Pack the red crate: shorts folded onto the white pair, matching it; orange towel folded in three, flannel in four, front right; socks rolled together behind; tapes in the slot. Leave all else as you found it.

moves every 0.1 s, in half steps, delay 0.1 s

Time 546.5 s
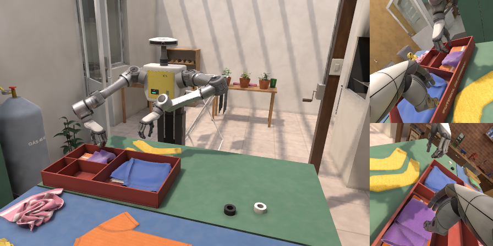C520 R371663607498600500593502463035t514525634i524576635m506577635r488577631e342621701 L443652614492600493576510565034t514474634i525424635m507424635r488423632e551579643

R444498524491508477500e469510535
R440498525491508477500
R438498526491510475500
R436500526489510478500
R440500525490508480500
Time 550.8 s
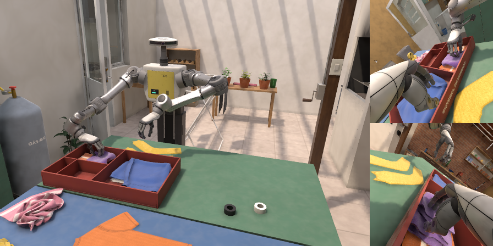C520 R368685615524597493592475471039t514523634i524578636m506579635r488579631e344635709 L443652614493600493576510565034t514474634i525424635m507424635r488423632e551579643

R504500501500500502500
R504500501500500502500
R504500501501500504500
R504500501
R502498502498500502500
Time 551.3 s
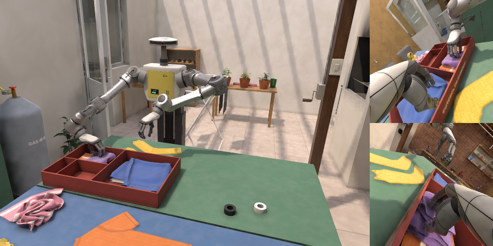C520 R368685615522597493593477471039t514523634i524578635m506579635r488579631e344634708 L443652614493600493576510565034t514474634i525424635m507424635r488423632e551579643

R502498502
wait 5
R503498503
hold
R502498502
hold
hold
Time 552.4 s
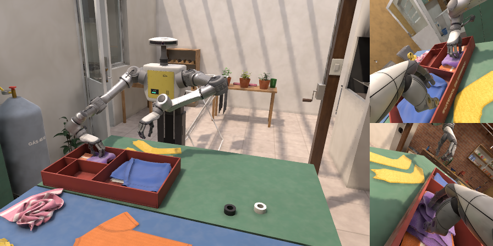C520 R369685615521597493593478471039t514523634i524578635m506579635r488579631e344634708 L443652614493600493576510565034t514474634i525424635m507424635r488423632e551579643

Rt501503500i500496500m500496500r500496500
Rt501505500i500495500m500495500r500495500
Ri500495500m500495500r500495500
Rt501504500i500495500m500495500r500495500
Rt501504500i500494500m500495500r500495500
Rt501504500i500494500m500495500r500495500
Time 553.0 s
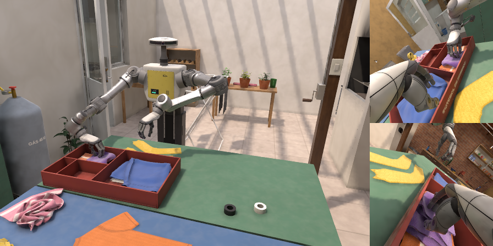C520 R369685615521597493593477471027t515528634i525571636m506572635r488572631e344634708 L443652614493600493576510565034t514474634i525424635m507424635r488423632e551579643

Rt501504500i500494500m500495500r500495500
Rt501504500i500494500m500495500r500495500
Rt501504500i500494500m500494500r500495500
Rt501505500i500493500m500494500r500495500
Rt501505500i500493499m500494499r500495500
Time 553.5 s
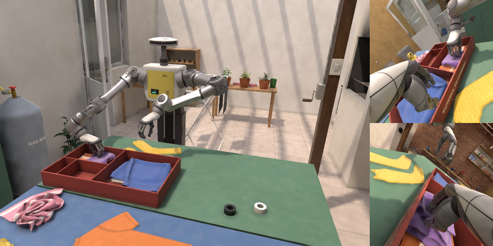C520 R369685615521597493593477471014t516533634i525563636m506564636r488564631e344634708 L443652614493600493576510565034t514474634i525424635m507424635r488423632e551579643

Rt501505500i500492499m500494499r500495500
Rt501505500i500493499m500495500r500494500
Rt501505500i500494499m500495500r500494500
Rt501506500i499494499m500495500r500494500
Rt500502499m500494499
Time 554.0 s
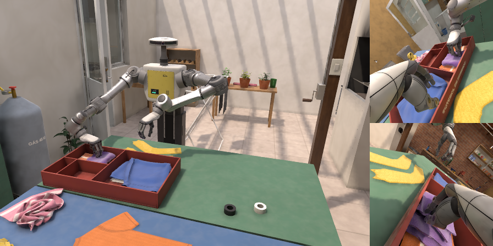C520 R369685615521597493593477471003t516538635i526556636m507557636r488555632e344634708 L443652614493600493576510565034t514474634i525424635m507424635r488423632e551579643

Rt502515495i497490496m500495497
Rt504529489i496484493m499491495
Rt505539482i494479490m499489493
Rt505539482i493481491m499489494
Rt505538483i492483492
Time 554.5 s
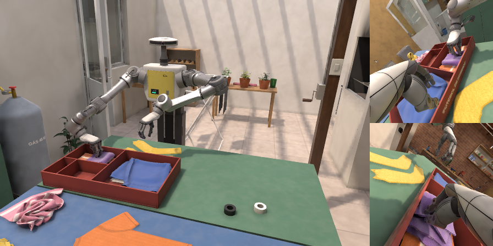C520 R369685615521597493593477471000t517539635i527552635m508555636r488552632e344634708 L443652614493600493576510565034t514474634i525424635m507424635r488423632e551579643

Rt505537483i493481491
Rt505537483i493480490
Rt505537483m498488494
Rt505537483
Rt505537483
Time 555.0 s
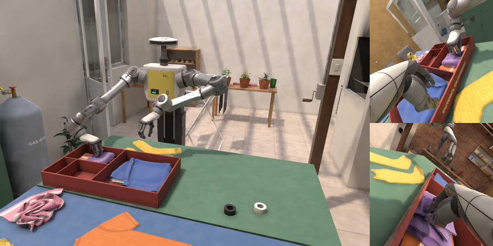C520 R369685615521597493593477471000t517540635i527555636m509555636r488552632e344634708 L443652614493600493576510565034t514474634i525424635m507424635r488423632e551579643

Rt505537483
Rt505537483
R501498504t505537483
R499496504500500498500t505537483
R497492505499500496500t505537482
R495490505499500494500t505537482
R491488506499500494500t505537482m496487494
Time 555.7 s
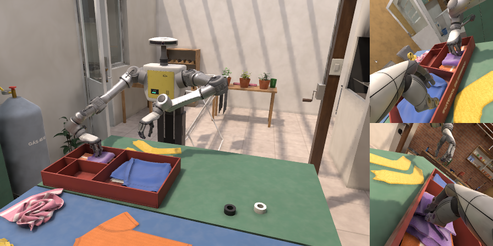C520 R368684615524597492592475471000t517541635i527555636m510555636r488552632e343634709 L443652614493600493576510565034t514474634i525424635m507424635r488423632e551579643

R489486506498500492500t505537482
R489488506498500492500t505537482
R487494507498500492500t505537482m498487493
R487496507498500492500t505537482
R487496507498502492500t505537482
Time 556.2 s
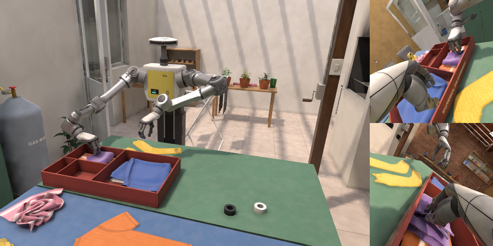C520 R365682616531595491590468471000t517541635i527555636m508555637r488552632e342633709 L443652614493600493576510565034t514474634i525424635m507424635r488423632e551579643

R487498505496500493500t505537482
R487498505497500495500t505537482
R491498504499500496500t505537482
R493498506499500496500t505537482
R497498505t505537482
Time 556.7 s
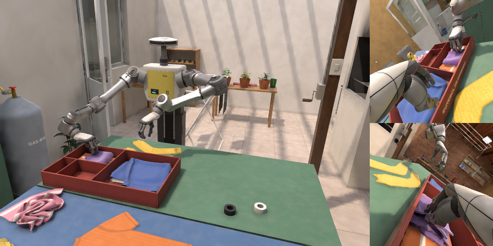C520 R362682617536593489588463472000t517541635i527555636m509555636r488552632e342633709 L443652614493600493576510565034t514474634i525424635m507424635r488423632e551579643

Rt505537482
Rt505537482
Rt505537482
Rt505537482
Rt505537482
R499498504500502500500t505537482
R499498504500506502500t505537482
R497500507500506502500t505537482
R495500507500508502500t505537482
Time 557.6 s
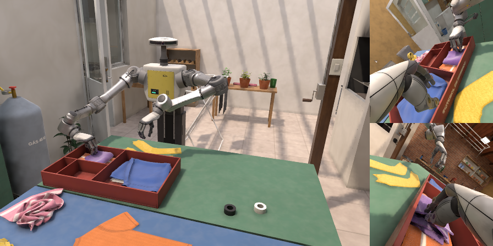C520 R362682617535593488588463469000t517541635i527555636m509555637r488552632e341634711 L443652614493600493576510565034t514474634i525424635m507424635r488423632e551579643

R495500507500510502500t505537482
R497502507500510502500t505537482
R497500505500508502500t505537482
R497500505500506502500t505537482
R497500505500506502500t505537482
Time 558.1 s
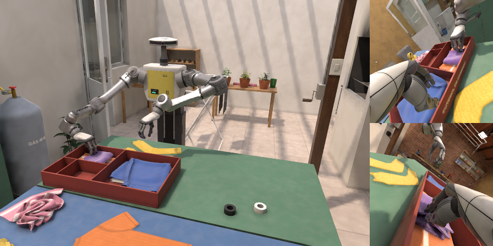C520 R360683618532594486586465463000t517541635i527555636m509555637r488552632e339636716 L443652614493600493576510565034t514474634i525424635m507424635r488423632e551579643

Rt505537482
Rt505537482
Rt505537482
Rt505537482
Rt505537482
Rt504533485i493481491m497489494
Rt502519492i496492496m498496496r500504500
Rt500504498i498502499m499503498r500508500
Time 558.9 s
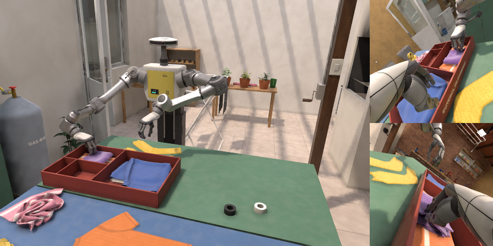C520 R360683618531594486585466461000t517541635i527555636m507555637r488552632e338637717 L443652614493600493576510565034t514474634i525424635m507424635r488423632e551579643

Rt500499499i499504499m499504498r500508500
Rt500499500i498503499m499503499
hold
Rt499497500i498504499m500504500r500504500
R502496502t500499500i500501500m500501500r500501500
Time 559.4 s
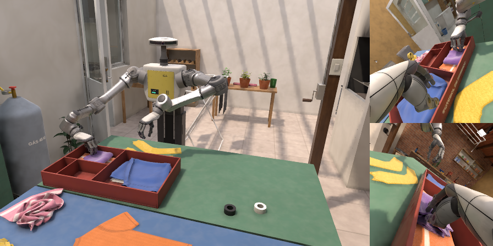C520 R360683618531594486585466461004t517540634i524561635m506561635r488561632e338637717 L443652614493600493576510565034t514474634i525424635m507424635r488423632e551579643

R502494502t499496500i501503500m500503500r500504500
R502494502498500500500t500498500r500502500
Rt499496500i500504500m500504500r500505500
R501496504t499495500i500505500m500505500r500505500
hold
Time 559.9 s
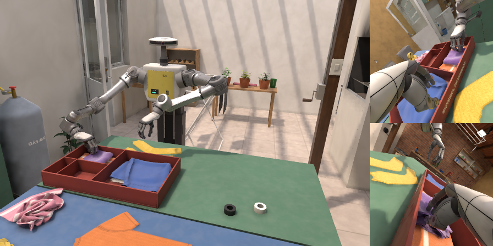C520 R360683618531594485585466461014t516536634i525566635m506566635r488566632e338637717 L443652614493600493576510565034t514474634i525424635m507424635r488423632e551579643

hold
hold
hold
R500496502
R498492502500500502500
R495488503
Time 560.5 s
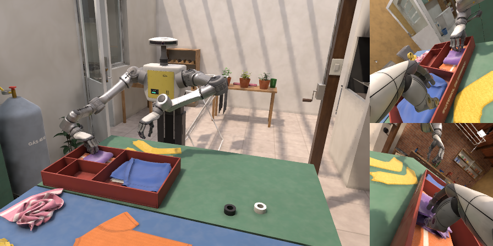C520 R359682618531594485586466461020t516532634i525569635m506569635r488569632e338637717 L443652614493600493576510565034t514474634i525424635m507424635r488423632e551579643

R495484503503500503500i500501500m500501500r500501500
R495480505
R493478506503500503500t500499500m500501500r500501500
R491478504501500504500i500501500
R493478504501500504500t500498500i500502500m500502500r500502500
